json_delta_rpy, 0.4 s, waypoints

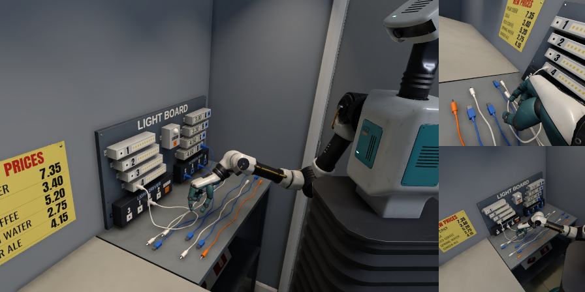R 497 -223 98, 19 34 -92, 96 15 25, 13, tips 16 27 124, 15 67 125, 7 43 74, -10 40 66, -21 39 60. Base. Camera 512 654 701, -8 -92 -38, -100 6 6

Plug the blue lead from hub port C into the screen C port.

{"arm": {"position": {"x": 47.7, "y": 62.5, "z": -32.3}, "rotation": {"roll": 12.6, "pitch": 11.4, "yaw": -18.1}, "thumb": {"thumb_x": -0.3, "thumb_y": -0.5, "thumb_z": 0.0}, "index": {"index_x": -0.3, "index_y": 0.3, "index_z": -0.1}, "middle": {"middle_x": -0.1, "middle_y": 0.1, "middle_z": -0.6}, "ring": {"ring_x": 0.0, "ring_y": 0.1, "ring_z": 0.0}, "little": {"little_x": 0.2, "little_y": -0.1, "little_z": 0.1}}, "base": {"forward": 0.1, "left": 0.0, "turn_left": 0.0}}
